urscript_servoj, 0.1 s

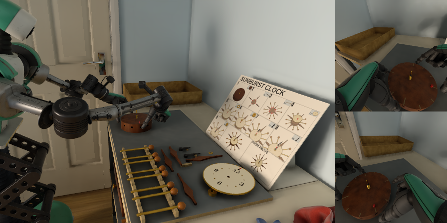R joints 85 32 -67 61 109 -68 -17, 628 -81 49, -37 34 -86, 69 72 -1, 67, tips 15 -9 124, 15 102 124, 6 43 71, -10 40 64, -21 39 58. L joints 65 23 -65 117 12 -107 120, 534 12 53, 37 -34 -87, -69 -73 -1, 62, tips 7 7 123, 11 -95 126, 6 -45 63, -10 -43 56, -22 -42 50. Torso joints 163. Base. Camera 398 -1029 457, 29 89 -34, 95 -30 3
servoj([1.4877, 0.5507, -1.1747, 1.0662, 1.9092, -1.1874, -0.2921]) # right
rq_move(77) # right
set_thumb([0.015, -0.009, 0.124]) # right
set_index([0.015, 0.102, 0.124]) # right
set_middle([0.006, 0.043, 0.071]) # right
set_ring([-0.010, 0.040, 0.064]) # right
set_little([-0.021, 0.039, 0.058]) # right
servoj([1.1368, 0.4061, -1.1297, 2.0410, 0.2040, -1.8678, 2.0938]) # left
rq_move(90) # left
set_thumb([0.007, 0.007, 0.123]) # left
set_index([0.011, -0.095, 0.126]) # left
set_middle([0.006, -0.045, 0.063]) # left
set_ring([-0.010, -0.043, 0.056]) # left
set_little([-0.022, -0.042, 0.050]) # left
set_torso([0.163])
set_base([0.000, 0.000, 0.0000])

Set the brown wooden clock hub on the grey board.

servoj([1.5204, 0.5513, -1.1645, 1.0662, 1.9098, -1.2178, -0.2688]) # right
rq_move(62) # right
set_thumb([0.015, -0.012, 0.123]) # right
set_index([0.015, 0.106, 0.124]) # right
set_middle([0.006, 0.043, 0.074]) # right
set_ring([-0.010, 0.040, 0.066]) # right
set_little([-0.021, 0.039, 0.060]) # right
servoj([1.1725, 0.4014, -1.1056, 2.0601, 0.2403, -1.9091, 2.0796]) # left
rq_move(75) # left
set_thumb([0.010, 0.011, 0.122]) # left
set_index([0.012, -0.104, 0.124]) # left
set_middle([0.006, -0.044, 0.067]) # left
set_ring([-0.010, -0.041, 0.060]) # left
set_little([-0.022, -0.040, 0.053]) # left
set_base([0.000, 0.000, -0.0001])
